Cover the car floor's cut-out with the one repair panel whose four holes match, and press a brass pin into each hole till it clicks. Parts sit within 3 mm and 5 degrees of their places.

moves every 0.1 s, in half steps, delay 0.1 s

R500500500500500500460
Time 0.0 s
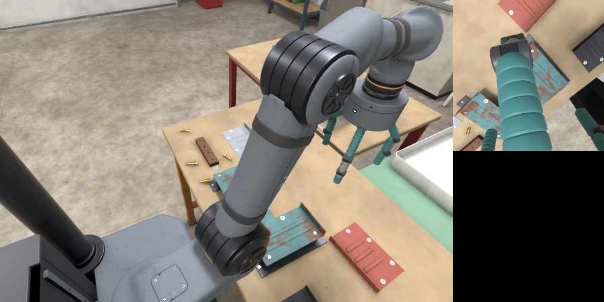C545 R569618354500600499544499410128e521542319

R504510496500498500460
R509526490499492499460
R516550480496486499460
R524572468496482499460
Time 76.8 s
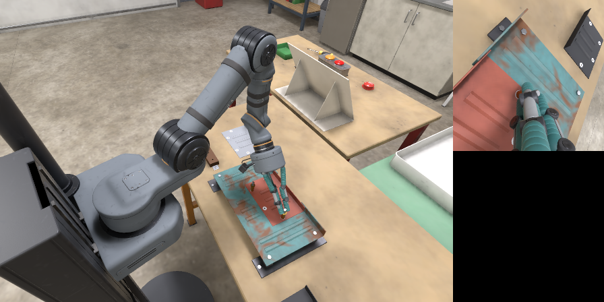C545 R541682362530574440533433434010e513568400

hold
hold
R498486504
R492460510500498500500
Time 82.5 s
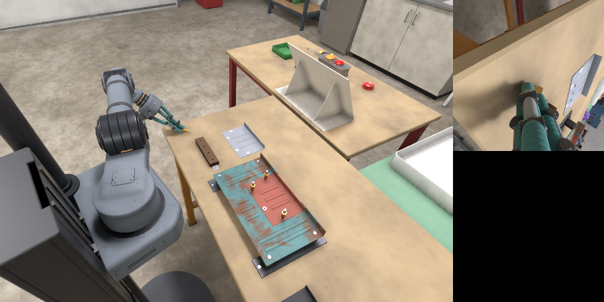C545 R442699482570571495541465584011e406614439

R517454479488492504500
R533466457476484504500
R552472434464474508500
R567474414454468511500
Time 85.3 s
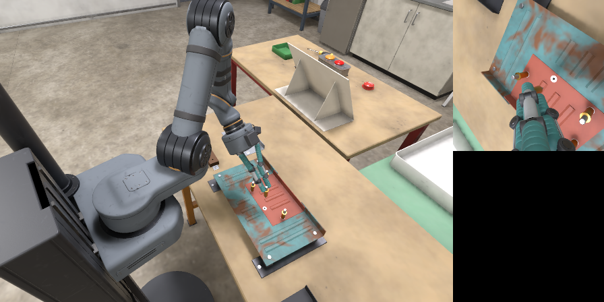C545 R526669370544574449411534471011e491556402

R502540499501498502500
R499520498
hold
hold
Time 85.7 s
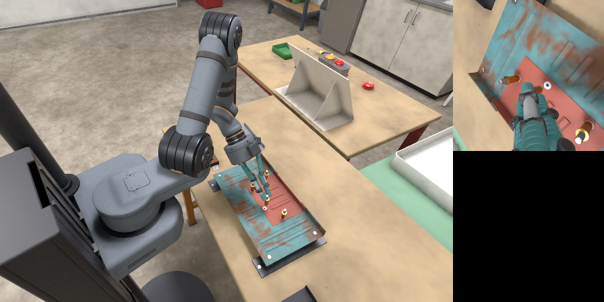C545 R527676370544574450411533470011e493561405

hold
hold
hold
R498504501498500501500
R498508501498502504500
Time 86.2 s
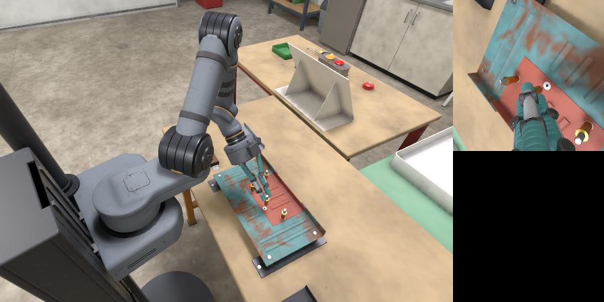C545 R527676370544574450410533470011e493562406

R500510500498502504500
R500512500500500503500
R499512498
R499510498
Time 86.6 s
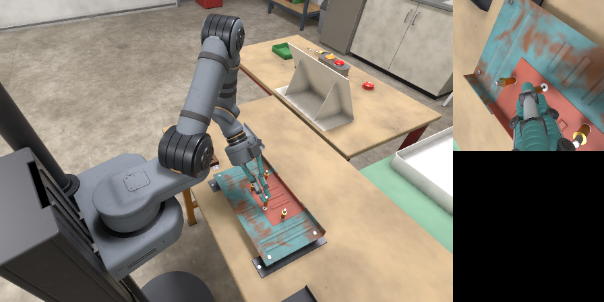C545 R526678370542575449409531471011e494563407

R500510500
R501512502
R501514502
R501514502
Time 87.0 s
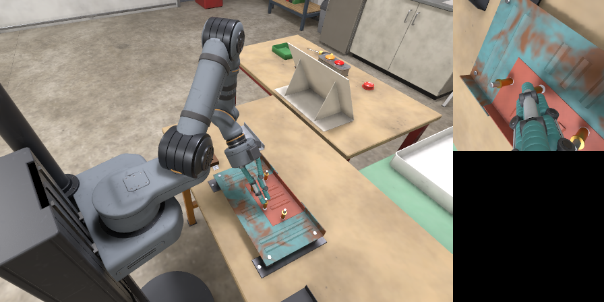C545 R526680370542575448410531470011e495566409

R501514502
R501514502
R503514500
R503514500
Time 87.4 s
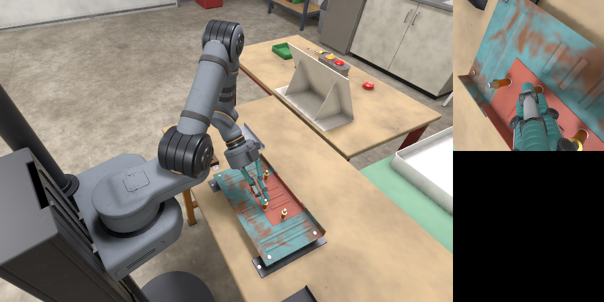C545 R526682370543574448410531470011e495567410

R501514502502500503500
R503500500501500502500
R503500500
hold
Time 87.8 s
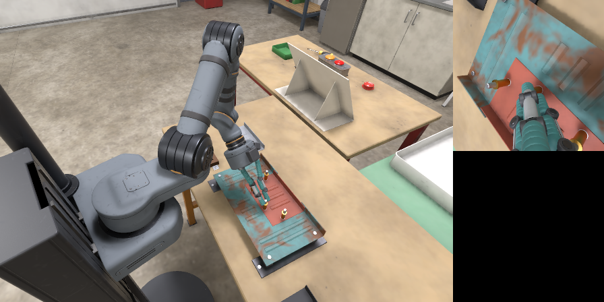C545 R526682370542574448410531470011e495567409

hold
hold
hold
R500498500501500502500
hold
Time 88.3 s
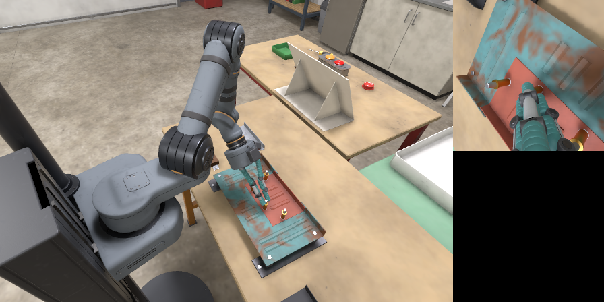C545 R526682370542575449410531470011e495567409

hold
hold
R498498501500500500510
hold
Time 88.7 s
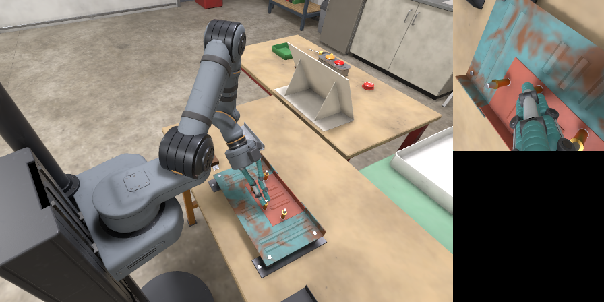C545 R526682370542575449409530471011e495566408

R500498500
hold
R496488505
R489464515499502498500
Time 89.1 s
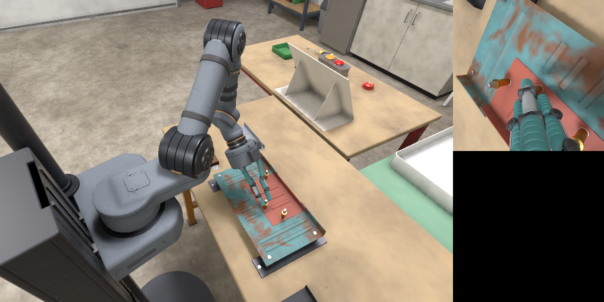C545 R526681370542575449409530471021e495565408

R487446526504508495519
R491442533509518489500
R498442536513524484500
R502448538513528484500
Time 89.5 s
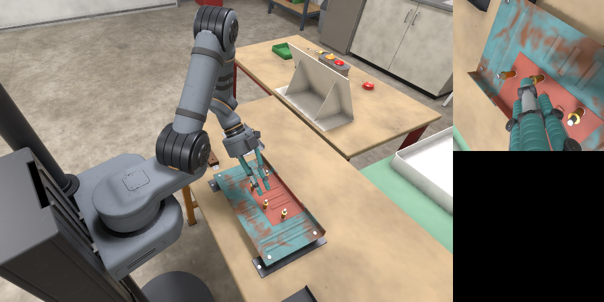C545 R524671375542575449409535478026e490557404

R504454534513526484500
R503466525510520486500
R501478516506512491500
hold
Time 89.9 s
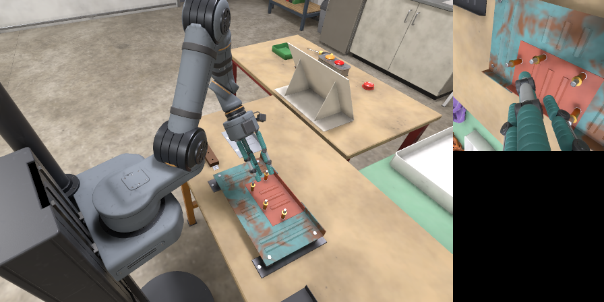C545 R525661383541576449412547499040e485550399

hold
hold
hold
hold
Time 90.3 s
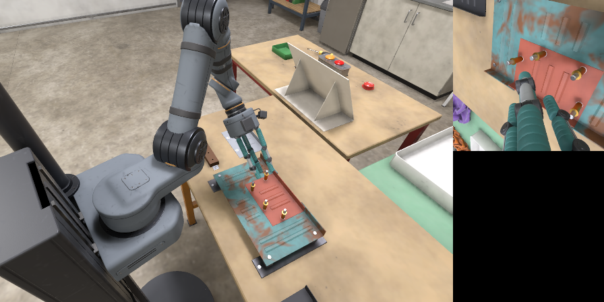C545 R525660383541575449412548500040e485550399

hold
hold
hold
hold
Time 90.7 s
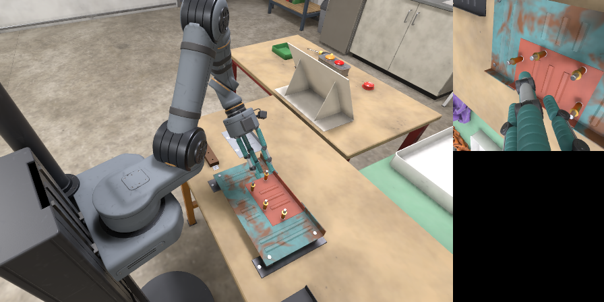C545 R525660383541575449412548500040e485550399

hold
hold
hold
hold
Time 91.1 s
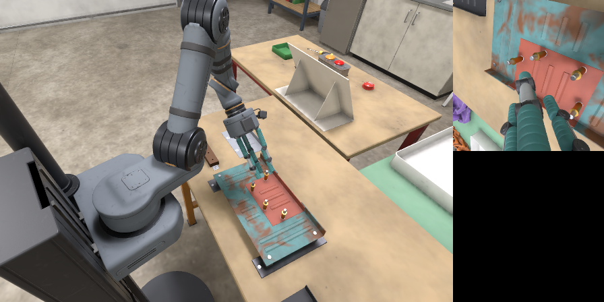C545 R525660383541575449412548500040e485550399

done
